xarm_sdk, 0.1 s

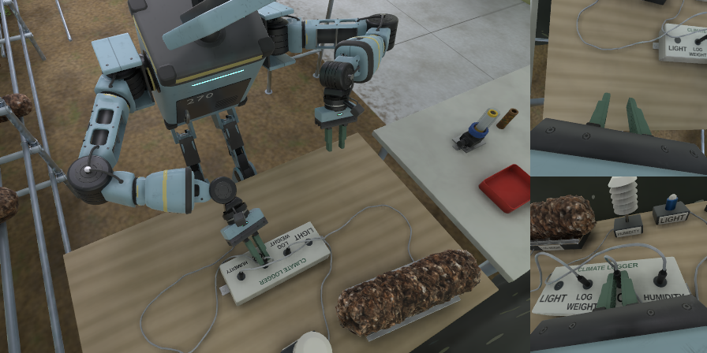R 668 -104 935, 83 15 -53, 17 -98 -1, 10. L 484 232 1018, 42 -7 -91, -17 -98 0, 30. Base. Camera 929 -266 1768, -48 29 -83, 46 89 3
right.set_servo_cartesian([668.2, -104.0, 935.0, -178.9, -57.8, 9.1])
right.set_gripper_position(79)
left.set_servo_cartesian([484.0, 232.4, 1018.3, 179.9, -25.0, -10.0])
left.set_gripper_position(233)
base.move(0.0, 0.0, 0.0)

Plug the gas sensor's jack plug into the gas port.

right.set_servo_cartesian([668.1, -105.0, 922.1, -178.7, -57.3, 8.9])
right.set_gripper_position(0)
left.set_servo_cartesian([484.2, 232.3, 1018.1, 179.9, -25.0, -10.0])
base.move(0.0, -0.2, 0.0)
